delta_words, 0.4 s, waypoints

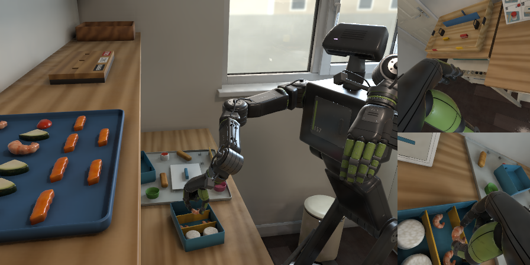R -9 662 901, 0 100 0, -89 -1 45, 14, tips 15 27 124, 15 68 126, 6 43 70, -10 40 62, -22 40 56. L 351 365 659, 1 100 0, 63 0 78, 96, tips 15 12 123, 21 -106 124, 4 -106 125, -13 -107 122, -28 -104 102. Base. Camera 740, 0 40 92, 100 0 0

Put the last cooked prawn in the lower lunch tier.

R left 1 down 6 away 1 tipaway 0 close 14t500504499i500496499m500500500r500500500l500500500 L right 0 tipaway 0 B500500500
